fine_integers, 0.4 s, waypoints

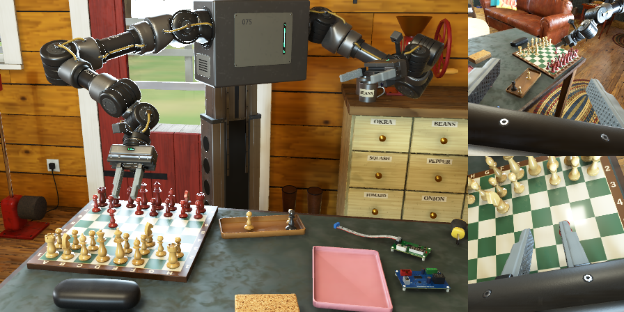R 460 -558 91, 61 -41 -68, -56 -83 0, 34. L 518 77 330, 5 -98 -17, -99 -3 -12, 110. Camera 1528 -791 534, -85 42 -31, 44 90 0
45966,-55821,9150,25685,-7779,11205,3414,51841,7707,32952,13123,-14035,12431,11000

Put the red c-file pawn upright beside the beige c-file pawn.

44829,-58171,8350,25608,-7912,11132,3414,51866,7733,32945,13108,-14052,12414,11000
